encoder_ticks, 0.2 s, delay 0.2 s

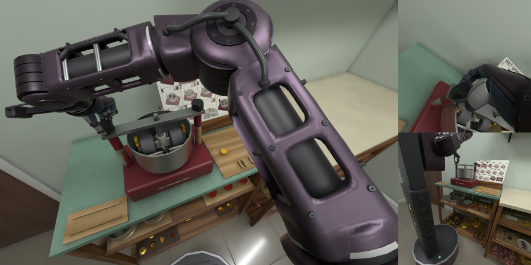R joints 120 -11 -102 84 84 -76 91, 465 201 1107, 0 0 -100, 100 9 0, 31, tips 13 16 104, 20 59 105, 5 60 105, -8 36 47, -18 35 42. Torso joints 672. Base. Head -8 46. Camera 132 -10 1395, 69 -10 -72, -14 -99 0
3411,1927,887,3001,2998,1187,3088,31,13,16,104,20,59,105,5,60,105,-8,36,47,-18,35,42,672,0,0,2048,1958,2571

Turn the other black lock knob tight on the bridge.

3403,1950,896,3020,2986,1220,3030,49,13,5,104,21,70,106,5,72,105,-9,35,47,-18,35,43,672,0,0,2048,1958,2571
